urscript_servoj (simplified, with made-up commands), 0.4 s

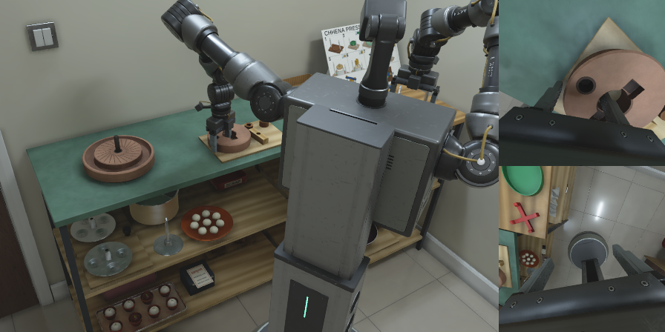R joints 145 -5 -133 105 -31 42 -159, 457 -17 275, 0 0 -100, 0 -100 0, 110. L joints -18 115 -32 123 -34 -3 -156, 264 563 27, 0 0 -100, 100 -7 0, 70. Torso joints 690. Camera -939 -255 961, 71 41 -58, 52 -85 3
right: servoj([2.5221, -0.0898, -2.3177, 1.8246, -0.5338, 0.7375, -2.7674])
right: rq_move(0)
left: servoj([-0.3083, 2.0080, -0.5644, 2.1466, -0.6020, -0.0508, -2.7226])
left: rq_move(92)
set_torso([0.690])

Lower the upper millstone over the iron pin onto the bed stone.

left: servoj([-0.3074, 2.0081, -0.5660, 2.1479, -0.6015, -0.0515, -2.7224])
left: rq_move(159)
